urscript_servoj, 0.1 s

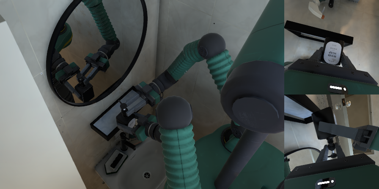R joints 16 42 3 115 85 83 -157, 493 -29 1349, 20 97 -11, -98 20 -1, 28. L joints -35 33 15 136 -127 64 164, 493 -23 1277, 91 0 -42, 0 100 0, 65. Torso joints 941. Base. Camera 53 422 2218, 39 -50 -77, -78 -62 0
servoj([0.2729, 0.7245, 0.0603, 2.0076, 1.4849, 1.4438, -2.7384]) # right
rq_move(189) # right
servoj([-0.6023, 0.5757, 0.2617, 2.3775, -2.2140, 1.1116, 2.8696]) # left
rq_move(103) # left
set_torso([0.941])
set_base([0.000, 0.000, 0.0000])

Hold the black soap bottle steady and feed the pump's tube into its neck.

servoj([0.2722, 0.7210, 0.0576, 2.0082, 1.4810, 1.4410, -2.7290]) # right
rq_move(254) # right
servoj([-0.6030, 0.5748, 0.2623, 2.3797, -2.2132, 1.1142, 2.8718]) # left
rq_move(127) # left
